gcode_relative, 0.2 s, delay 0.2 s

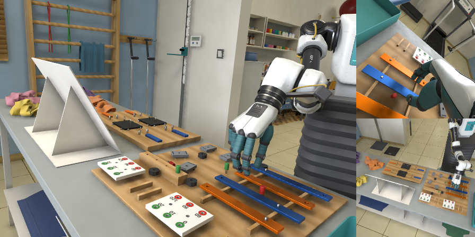R 676 -212 87, 0 0 -100, 94 -33 0, 35, tips 15 22 124, 24 72 125, 6 72 125, -10 40 66, -22 39 59. Base. Camera 1225 -95 315, -85 -48 -24, -50 86 7

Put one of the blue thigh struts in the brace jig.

G91 G1 X0.6 Y-0.1 Z-17.8 A-0.4 B-0.1 C-0.5 S34.9
